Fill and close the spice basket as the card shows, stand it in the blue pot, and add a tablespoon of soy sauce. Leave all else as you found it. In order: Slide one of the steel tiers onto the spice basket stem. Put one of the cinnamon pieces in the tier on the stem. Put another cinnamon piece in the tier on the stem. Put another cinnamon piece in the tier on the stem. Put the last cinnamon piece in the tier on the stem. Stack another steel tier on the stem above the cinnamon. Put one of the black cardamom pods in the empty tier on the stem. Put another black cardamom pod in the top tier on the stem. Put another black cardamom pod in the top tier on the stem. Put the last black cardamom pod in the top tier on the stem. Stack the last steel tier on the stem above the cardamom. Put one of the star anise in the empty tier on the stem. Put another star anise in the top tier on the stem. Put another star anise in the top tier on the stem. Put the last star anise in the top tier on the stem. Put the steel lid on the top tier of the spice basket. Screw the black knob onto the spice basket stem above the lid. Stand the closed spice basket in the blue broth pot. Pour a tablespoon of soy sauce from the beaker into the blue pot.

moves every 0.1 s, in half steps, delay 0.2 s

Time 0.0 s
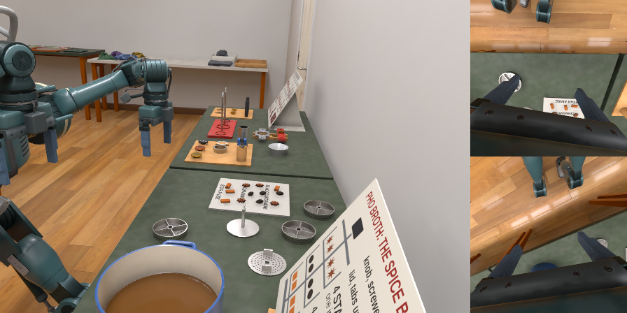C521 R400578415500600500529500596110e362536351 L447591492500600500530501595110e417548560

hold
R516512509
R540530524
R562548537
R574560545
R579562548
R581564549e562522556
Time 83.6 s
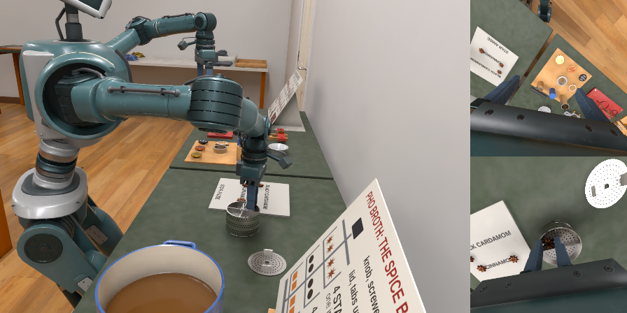C521 R515618464500600500475500403023e493536398 L474560573500600499468501595110e409516610

hold
R500500500500500500510
R500500500500500500509
hold
hold
R504482500
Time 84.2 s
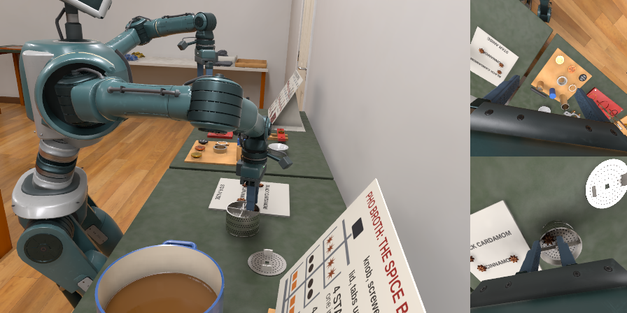C521 R515618464500600500475500403032e493536398 L474560573500600499468501595110e409516610

R511452500
R508444523500502500506
R493466562e519480547
R481498590e530488578
R478528597
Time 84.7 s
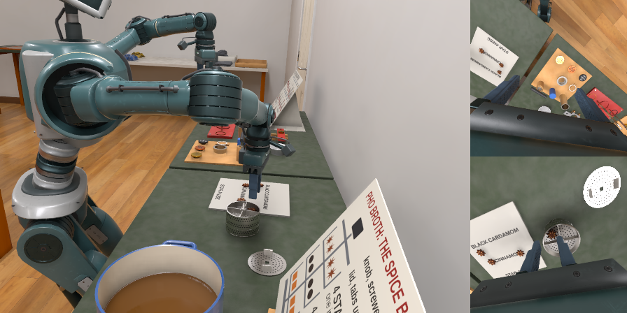C521 R516609470500600500474500403038e495532402 L474559573500600500468500595110e409516610

R477548590
R478560582503502499500
R481558566
R487544547
R493524527
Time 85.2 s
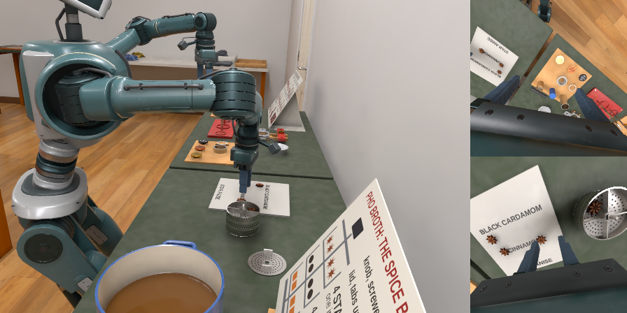C521 R510621492500600500473500404038e501538424 L474560573500600500468500595110e409517610

R498510510
hold
hold
hold
hold
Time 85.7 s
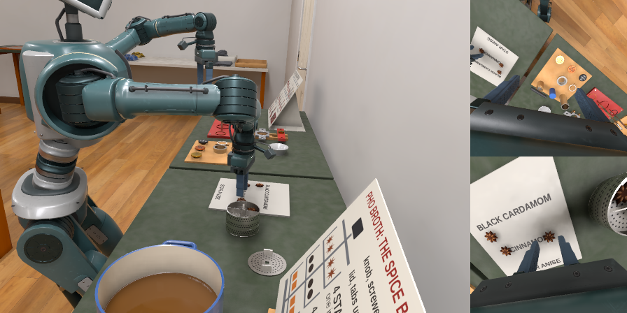C521 R510624496500600500473500404038e502540428 L474559573500600500468501595110e409517610

R501516498
R502532496
R499534497499502502500
R500524500
R500514500500500500500
hold
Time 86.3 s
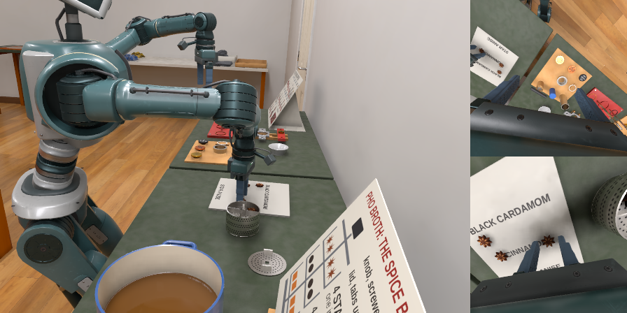C521 R510630495500600500472500404038e502543429 L474560573500600499468501595110e409517610

R500500500
R500500500500500500481
hold
hold
hold
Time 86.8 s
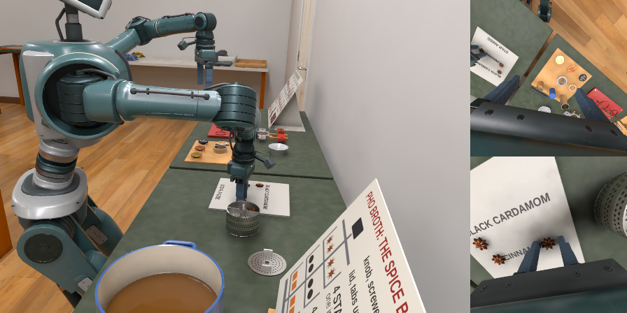C521 R510631495500600500472500404028e502544429 L474560573500600499468501595110e409517610

hold
hold
R501472498
R499442493
R493422475
R491422455e489448443
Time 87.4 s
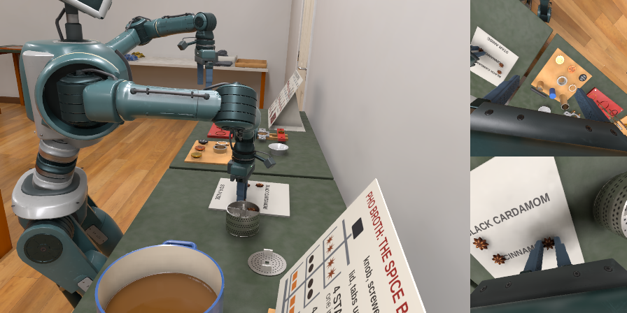C521 R510627495500600500472500404023e501540427 L474560573500600499468501595110e409517610

R488428436500498500500
R483442421
R481462412
R482484410499498502500
R490518431
